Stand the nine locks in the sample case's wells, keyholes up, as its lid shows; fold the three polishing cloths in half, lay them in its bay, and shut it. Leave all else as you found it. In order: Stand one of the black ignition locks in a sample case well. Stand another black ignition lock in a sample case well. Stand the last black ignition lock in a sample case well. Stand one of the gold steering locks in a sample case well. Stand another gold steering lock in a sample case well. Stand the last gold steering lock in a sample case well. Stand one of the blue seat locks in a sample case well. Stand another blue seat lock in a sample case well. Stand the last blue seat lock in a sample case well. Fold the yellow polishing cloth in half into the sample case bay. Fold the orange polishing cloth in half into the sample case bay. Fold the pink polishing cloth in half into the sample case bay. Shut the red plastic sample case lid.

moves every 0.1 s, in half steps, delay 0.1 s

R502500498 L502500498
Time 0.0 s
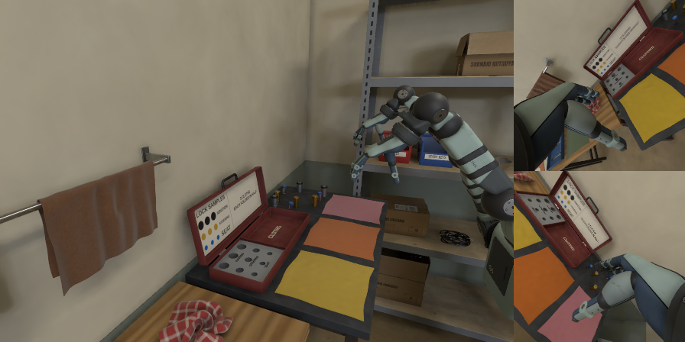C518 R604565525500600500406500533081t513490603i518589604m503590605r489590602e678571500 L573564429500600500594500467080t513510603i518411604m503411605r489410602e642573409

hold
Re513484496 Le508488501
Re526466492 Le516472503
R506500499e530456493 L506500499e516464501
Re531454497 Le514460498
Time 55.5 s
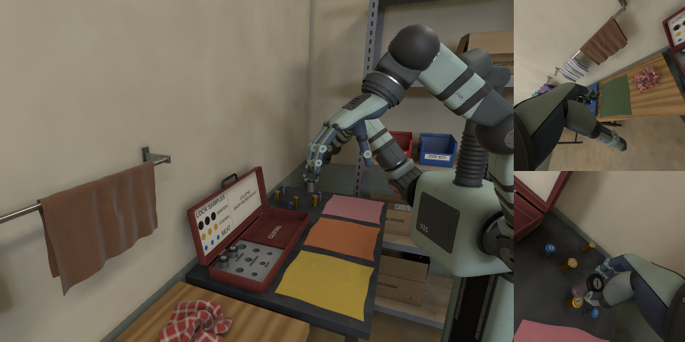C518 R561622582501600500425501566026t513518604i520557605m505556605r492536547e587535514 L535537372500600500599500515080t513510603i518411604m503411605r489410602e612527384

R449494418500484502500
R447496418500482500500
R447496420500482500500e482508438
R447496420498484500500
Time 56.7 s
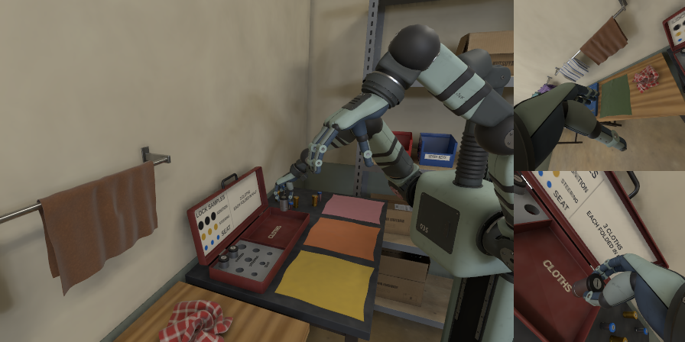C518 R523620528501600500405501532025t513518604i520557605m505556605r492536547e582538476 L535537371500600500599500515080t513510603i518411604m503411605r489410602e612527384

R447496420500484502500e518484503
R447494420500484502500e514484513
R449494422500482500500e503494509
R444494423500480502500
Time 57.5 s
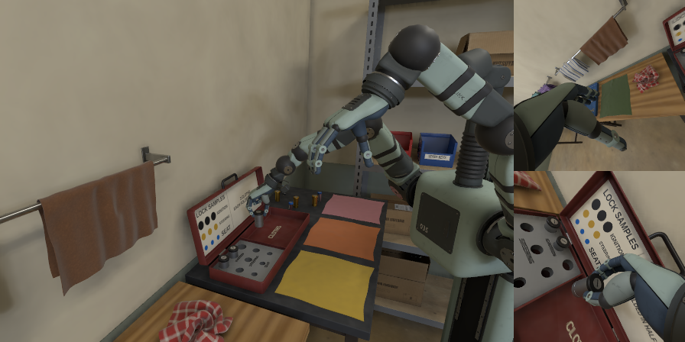C518 R497620495500600500400500507025t513518604i520557605m505556605r492536547e582538475 L534537371500600500599500515080t513510603i518411604m503411605r489410602e612527384

R442504462497492504500
R452514473499494504500
R469530482
R484538489500498502500
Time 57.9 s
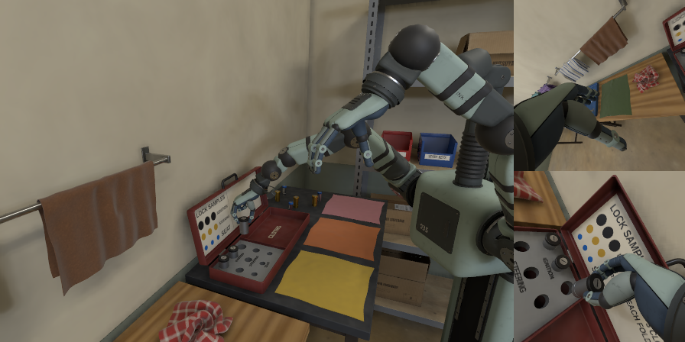C518 R485623488499600499400499502025t513518604i520557605m505556605r492536546e575545476 L534537371500600500599500515080t513510603i518411604m503411605r489410602e612526384

R496538497
R502532500
R504528501
R502520500
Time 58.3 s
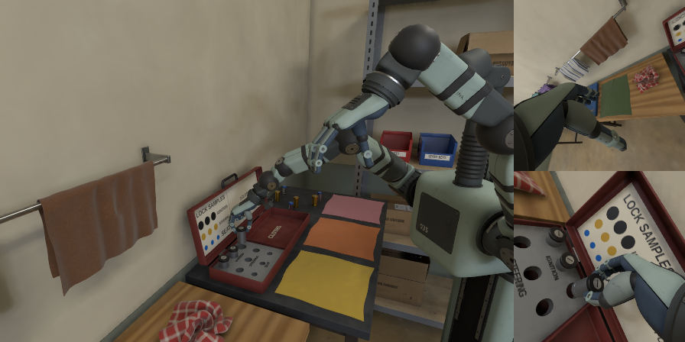C518 R483631487498600499400498501025t513518604i520557605m505556605r492536547e571550476 L535537371500600500599500515080t513510603i518411604m503411605r489410602e612526384

R502514500t500514497m501493497
R502506500
hold
hold
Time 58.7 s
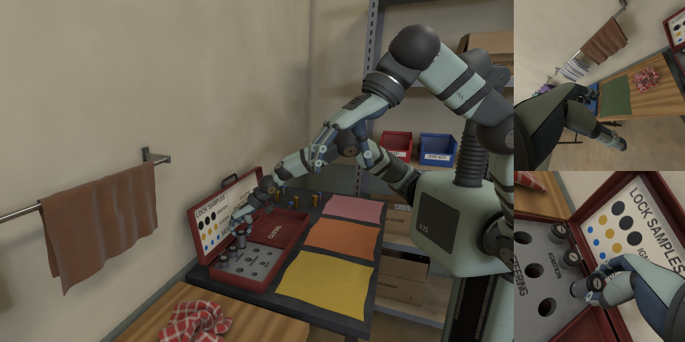C518 R483634487498600499400498501026t512518604i520557605m506556605r492536547e570552476 L535537371500600500599500515080t513510603i518411604m503411605r489410602e612526384

hold
hold
R502498498502500500500
R503500496504500503500
R503502496504500503500
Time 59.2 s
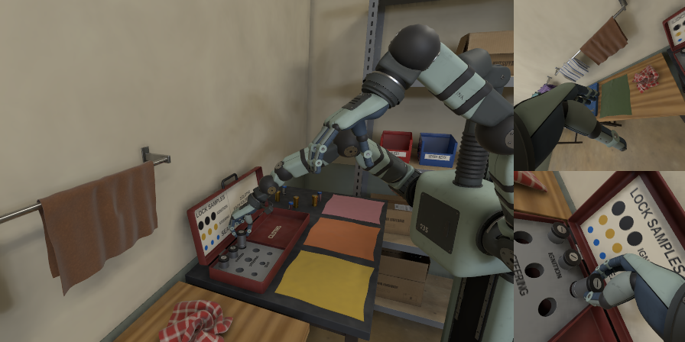C518 R483634487498600500400498501026t512518604i520557605m506556605r492536547e570552476 L535537371500600500599500515080t513510603i518411604m503411605r489410602e612526384

R502502498
R502504500
R502504500t502514497
R502504500
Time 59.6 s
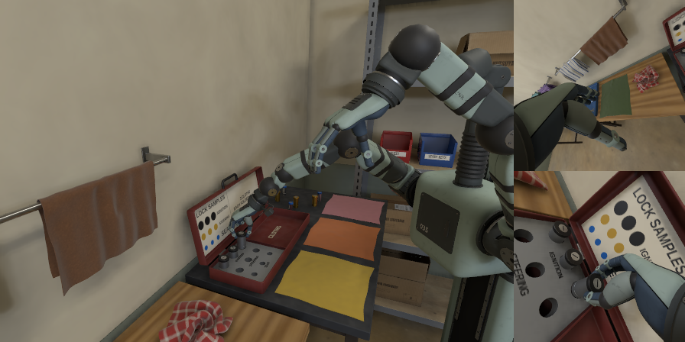C518 R483635486497600501400497501026t512518604i520557605m506556605r492536547e570552474 L535537371500600500599500515080t513510603i518411604m503411605r489410602e612526384

R502504500
R502504500
R502504498
R502502498
